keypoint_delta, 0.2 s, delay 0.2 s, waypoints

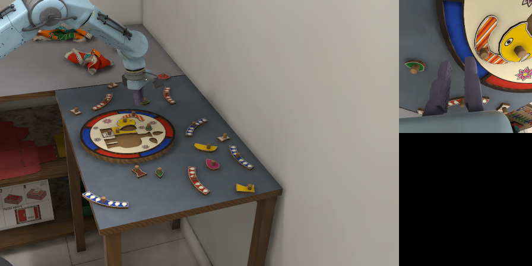R -159 767 1410, 9 100 -4, -32 0 -95, 18. Base. Camera 831, 3 53 85, 100 -6 0

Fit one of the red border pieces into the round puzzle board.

R515509591559484486563484484 B500500500
